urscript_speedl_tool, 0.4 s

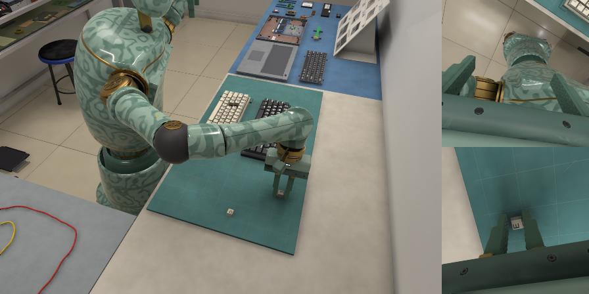R 165 668 497, -7 97 -24, -96 0 27, 21. L -96 404 1122, 0 100 0, -7 0 -100, 110. Base. Camera 697, 0 70 71, 100 0 0

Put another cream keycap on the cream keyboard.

speedl(in_tool([0.001, 0.002, -0.007, 0.00, 0.00, 0.00]), a=5) # right
rq_move(230) # right
speedl(in_tool([0.000, 0.000, 0.000, 0.00, 0.00, 0.00]), a=5) # left
rq_move(0) # left
set_base([0.000, 0.000, 0.000])
